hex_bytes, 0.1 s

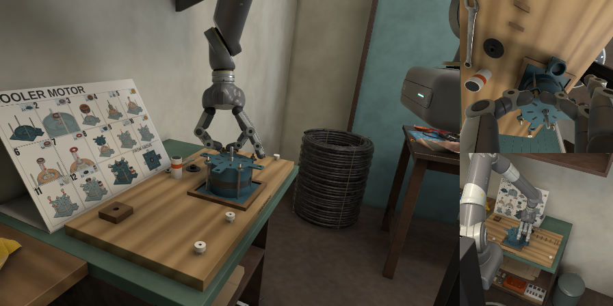R 0 263 760, 7 98 -18, 99 -8 -8, 8, tips 0 -17 158, 30 96 176, 0 15 161, -30 98 176. Camera 379, 2 34 94, 100 -6 0

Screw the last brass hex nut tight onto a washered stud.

8087FC8047FB7FE526F068008008008008347E58008008008008217EC
